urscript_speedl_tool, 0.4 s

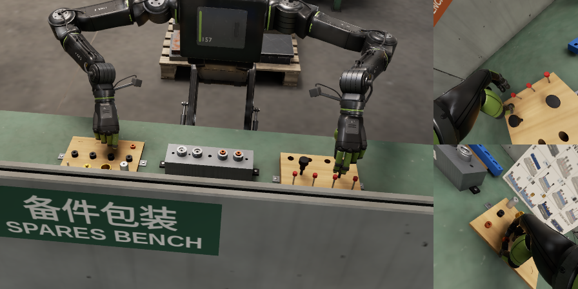R -279 1050 1122, 0 100 -1, 18 0 -98, 4, tips 18 33 106, 18 59 108, 7 44 66, -9 40 59, -21 39 54. L 370 930 948, 0 100 0, 7 0 100, 37, tips 15 -21 124, 24 -73 125, 6 -72 125, -10 -40 66, -21 -39 59. Base. Camera 1869, 3 68 73, 100 -4 0

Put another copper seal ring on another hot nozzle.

speedl(in_tool([0.008, 0.007, -0.147, 0.00, 0.00, 0.00]), a=5) # right
rq_move(255) # right
set_thumb([0.000, 0.000, 0.000]) # right
set_index([0.000, 0.000, 0.000]) # right
set_middle([0.000, 0.000, 0.000]) # right
set_ring([0.000, 0.000, 0.000]) # right
set_little([0.000, 0.000, 0.000]) # right
speedl(in_tool([0.000, 0.000, 0.000, 0.00, 0.00, 0.00]), a=5) # left
rq_move(158) # left
set_thumb([0.000, 0.000, 0.000]) # left
set_index([0.000, 0.000, 0.000]) # left
set_middle([0.000, 0.000, 0.000]) # left
set_ring([0.000, 0.000, 0.000]) # left
set_little([0.000, 0.000, 0.000]) # left
set_base([0.000, 0.000, 0.000])
